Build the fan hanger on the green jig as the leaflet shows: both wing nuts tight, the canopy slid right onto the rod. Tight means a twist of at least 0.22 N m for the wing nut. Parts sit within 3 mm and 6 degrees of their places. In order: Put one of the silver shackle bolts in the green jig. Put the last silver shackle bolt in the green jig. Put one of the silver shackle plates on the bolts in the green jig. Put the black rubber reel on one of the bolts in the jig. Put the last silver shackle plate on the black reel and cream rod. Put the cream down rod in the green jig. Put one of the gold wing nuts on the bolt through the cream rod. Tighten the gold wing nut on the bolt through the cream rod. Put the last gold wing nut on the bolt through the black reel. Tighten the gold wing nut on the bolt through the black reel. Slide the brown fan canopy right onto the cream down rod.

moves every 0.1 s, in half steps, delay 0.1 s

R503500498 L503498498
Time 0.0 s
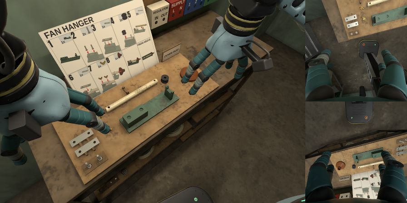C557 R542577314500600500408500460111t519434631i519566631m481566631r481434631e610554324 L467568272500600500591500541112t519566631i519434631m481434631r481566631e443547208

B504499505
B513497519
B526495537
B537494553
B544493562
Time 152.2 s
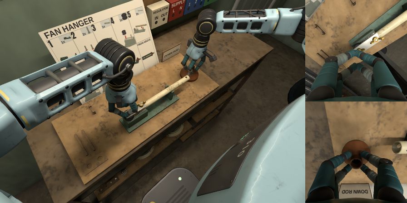C557 R552639383500600499422500438016t519484631i519517631m481516631r481483631e622566358 L482619312500600500600500498000t519504629i519493629m481497629r481507630e443549247

Rt500505500i500495500m500494500r500505500 L429484431500538500500t500519502i500484501m500480501r500516501
Rt500505500i500495500r500505500 L440488441498532501500m500483502
Rt500505498i500493497m500492497r500507497 L457492456498524501500i500491501
Rt500511495i500483492m500482491r500517492 L474496473i500496501
Rt500515492i500478488m500476487r500522488
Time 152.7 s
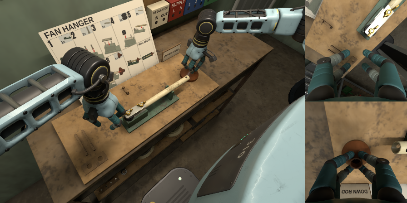C557 R552639383500600500422500438003t519490630i519509630m481510631r481490630e622566357 L471617302500600500598500478029t519523631i519478631m481478631r481522631e439548233

Rt499510495i500485492m500483491r500516492 L496498493
Rt499510495i500484492m500482491r500516492 L500498496500502500500
Rt499508497i500486494m500485493r500515494
Rt499509496i500485493m500484492r500516492
L501500497
Rt499508496i500486493m500485492r500515493
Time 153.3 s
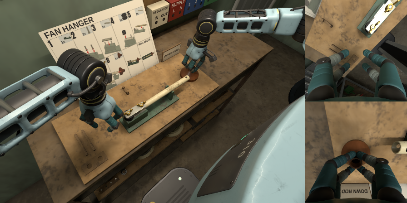C557 R552639383500600500422500437000t519492630i519508629m481508630r481491630e622566357 L471617301500600500597500477030t519523631i519477631m481477631r481523631e439548232

Ri500487494m500486493r500514494
Rt499507497i500488494m500487494r500513494
hold
Ri500489495r500512495
Rm500488494
Rt499506497
R501498497i500490495r500511495
R501488497
R501476497497502499500
R501468497480514503500
R502468499464526506500t499507497i500488495m500487494r500513494
R503472498446538507500
R504476500437544508500
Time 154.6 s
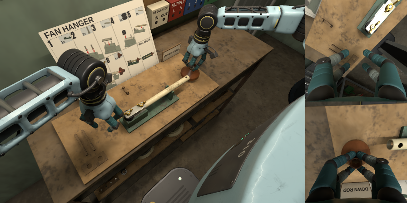C557 R552635382499599489417493444000t520492629i519508629m481508630r481491630e622566358 L471617301500600500597500477030t519523631i519477631m481477631r481523631e439548232

R503480498433548509500
R505484497431550510500
R507490493431550510500i500490495m500488494r500511495
R508494490431550510500
R509500488431550510500t499506498i500491496m500490495
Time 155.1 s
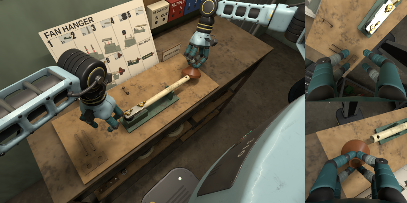C557 R553632381484585449406471482000t520492629i519507629m481507630r481492630e617569359 L471617301500600500597500477030t519523631i519477631m481477631r481523631e439548232

R511504487431550510500t499505498r500510496
R511508487431550510500i500492496
R511512484431550510500m500491496r500509496
R513514483431550510500t499504498i500493497m500492496r500508496
R512514481431550510500r500508497
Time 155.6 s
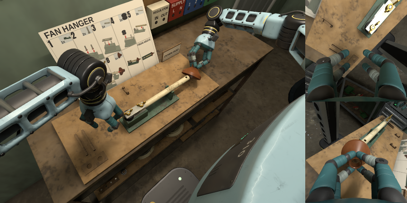C557 R554633378459553426409469528000t520493629i519507629m481507630r481491630e615577358 L471617301500600500597500477030t519523631i519477631m481477631r481523631e439548232

R512512481431550510500t499503499i500494498m500493497r500507497
R509512480431550510500r500508497e508560471
R506510480431550510500i500494497m500492496e518564463
R503512477435548509500m500493497e527566456
R488510465449538508500i500495498r500507497e536552455
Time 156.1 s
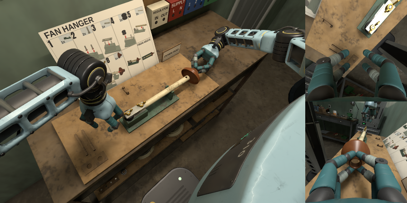C557 R555634375433516428426487566000t520492630i519507629m481507630r481491630e617587352 L471617301500600500597500477030t519523631i519477631m481477631r481523631e439548232

R475508455464526506500t499502499i500496498m500494497r500506497e536538459
R465504454e530526468
R464500461m500495498r500506498e519520477
R474498473
R486498485t499503499i500495498m500493497r500507497
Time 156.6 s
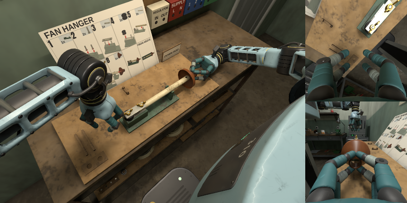C557 R550635368423500437437500577000t520492629i519507629m481507630r481491630e623593346 L471617301500600500597500477030t519523631i519477631m481477631r481523631e439548233

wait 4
Rt499502499i500496498m500494497r500506497
R498498497m500495498r500506498
hold
hold
Rm500494497
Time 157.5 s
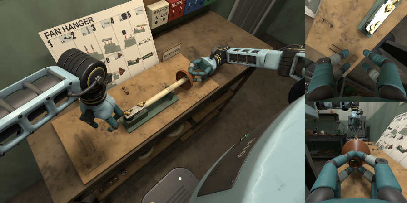C557 R549635367423500437437500577000t520493629i519507629m481507630r481491630e623593346 L471617301500600500597500477030t519523631i519477631m481477631r481523631e439548233

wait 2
R497498495
R495498491
R491498489
R488498488
R488498488
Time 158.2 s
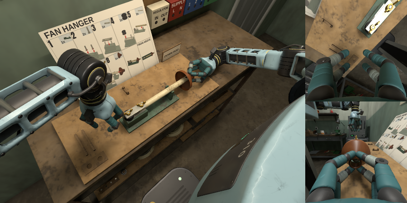C557 R548635366423500437437500577000t520493629i519507629m481507630r481491630e624593346 L471617301500600500597500477030t519523631i519477631m481477631r481523631e439548233

R487498487e500510493
R487498487e502510492
R501498497i500495498r500507497e497500502
hold
hold
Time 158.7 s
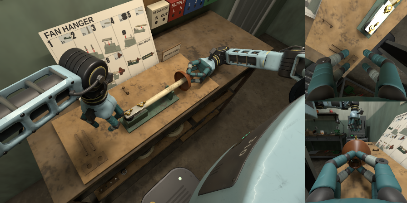C557 R547635366422500437437500578000t520492629i519507629m481507629r481491630e624593346 L471617301500600500597500477030t519523631i519477631m481477631r481523631e439548232

hold
hold
hold
R501498497t499503498i500494497m500493497r500508496
R497498495503500501500m500492497
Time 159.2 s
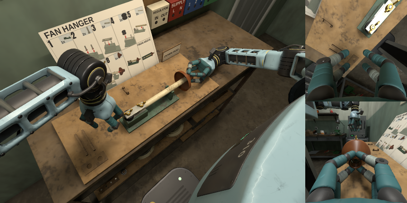C557 R547635366423500437437500577000t520493629i519507629m481507629r481491630e624593346 L471617301500600500597500477030t519523631i519477631m481477631r481523631e439548232

R496498493513500511500t499504498i500493497e498516489
R496498493526500519500t499505498i500491496m500490495r500511495e497526480
R496498493537500529500t499507497i500489495m500488494r500514494e494536475
R497498495537500529500m500487494e492534475
R500498496518500515500m500488494e492530479
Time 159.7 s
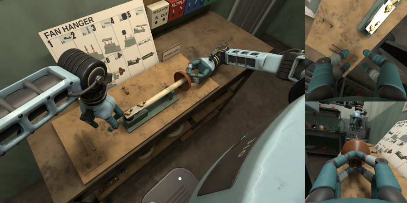C557 R547635365423500437438481576000t520493629i519507629m481506629r481491630e624597343 L471617301500600500597500477030t519523631i519477631m481477631r481523631e439548232

R501498497491500494500r500513494
R501498497472500477500
R500498496461500470500t499505498i500490496m500490495r500511495e496508493
R500498496457500468500
R500498496456500466500
